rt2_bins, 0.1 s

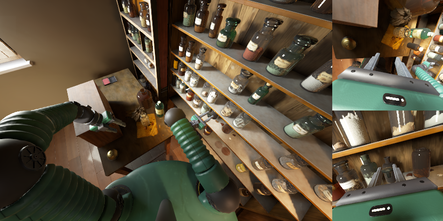R 517 -396 109, 44 -89 -6, -90 -44 0, 36. L 412 233 255, 13 -36 -93, 32 -87 38, 54. Base. Camera 104 -7 848, 55 -6 -83, -11 -99 0

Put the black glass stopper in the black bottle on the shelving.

0 129 127 130 126 127 128 199 128 128 128 128 128 128 130 128 128 128
